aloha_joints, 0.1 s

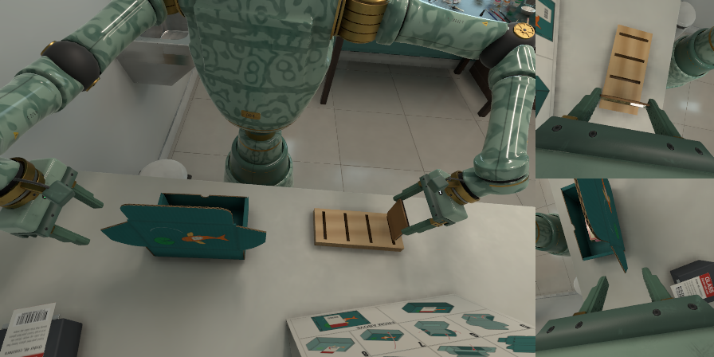R joints 84 16 -48 47 122 -140 -21, 611 -185 228, -12 21 -97, 98 18 -8, 60. L joints 97 89 -110 98 138 -76 -62, 384 442 114, 8 -46 -88, -99 -15 -1, 80. Torso joints 346. Base. Camera 759 158 682, -57 -8 -82, -21 98 5
[1.692, 1.546, -1.921, 1.704, 2.405, -1.319, -1.084, 0.72, 1.468, 0.275, -0.836, 0.812, 2.129, -2.446, -0.367, 0.54, 0.346, 0.000, 0.000, 0.000]

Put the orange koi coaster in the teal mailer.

[1.740, 1.535, -1.845, 1.849, 2.352, -1.370, -0.806, 0.68, 1.468, 0.273, -0.835, 0.809, 2.127, -2.445, -0.370, 0.54, 0.346, 0.000, 0.000, 0.000]
